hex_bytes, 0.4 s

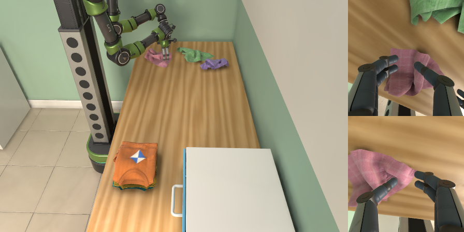R -74 920 1603, 2 100 1, 23 1 -97, 35, tips 0 -27 145, 12 26 146, -12 26 146. L -69 916 1764, 2 100 0, 50 -2 -87, 33, tips 0 26 146, 12 -24 147, -12 -24 146. Base. Camera 1765, -1 67 74, 100 1 0

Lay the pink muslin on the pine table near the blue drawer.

7FA7F694D7FD7E47E9B818008008008008008008008008007FA7FD972800800800BCF800800800800800800800800800800800800
